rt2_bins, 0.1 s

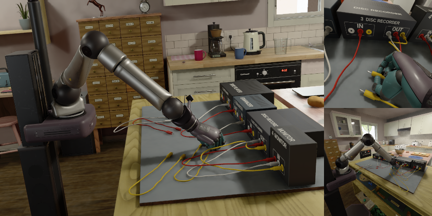R 635 -257 13, 19 39 -90, 90 -43 0, 0, tips 18 35 106, 19 55 108, 7 43 66, -9 40 59, -21 40 53. Base. Camera 419 -1499 547, 3 96 -28, 100 -5 -8

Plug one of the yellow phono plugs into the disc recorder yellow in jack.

0 131 129 136 130 131 121 255 127 124 130 127 130 130 128 128 128 128 128 128 128 128 128 128 128 128
